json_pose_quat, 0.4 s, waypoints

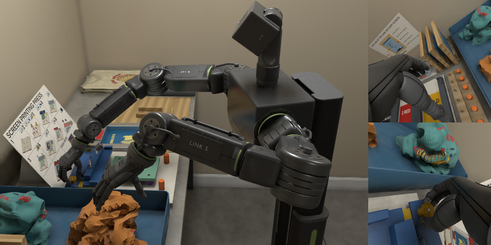R 670 -217 76, 0 0 -100, 89 45 0, 22, tips 10 21 104, 20 55 105, 5 56 105, -8 34 52, -17 34 47. L 501 286 360, 0 0 -100, -100 0 0, 81, tips 13 10 103, 18 -89 104, 3 -90 105, -11 -90 102, -24 -88 86. Base. Camera 492 1042 962, -16 -86 -48, -98 19 -2
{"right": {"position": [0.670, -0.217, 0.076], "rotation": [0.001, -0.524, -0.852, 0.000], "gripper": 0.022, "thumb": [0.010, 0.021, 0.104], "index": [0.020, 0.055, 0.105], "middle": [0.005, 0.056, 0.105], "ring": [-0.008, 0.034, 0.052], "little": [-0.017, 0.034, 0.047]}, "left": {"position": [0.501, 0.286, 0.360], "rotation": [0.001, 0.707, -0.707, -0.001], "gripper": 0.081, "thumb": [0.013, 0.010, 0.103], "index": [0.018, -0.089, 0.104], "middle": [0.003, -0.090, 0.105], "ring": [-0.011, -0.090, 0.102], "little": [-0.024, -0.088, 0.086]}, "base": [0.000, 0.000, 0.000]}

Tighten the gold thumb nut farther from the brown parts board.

{"right": {"position": [0.669, -0.216, 0.077], "rotation": [0.000, -0.678, -0.735, 0.001], "gripper": 0.005, "thumb": [0.017, 0.046, 0.095], "index": [0.018, 0.043, 0.100], "middle": [0.004, 0.041, 0.098], "ring": [-0.008, 0.034, 0.049], "little": [-0.018, 0.034, 0.044]}}
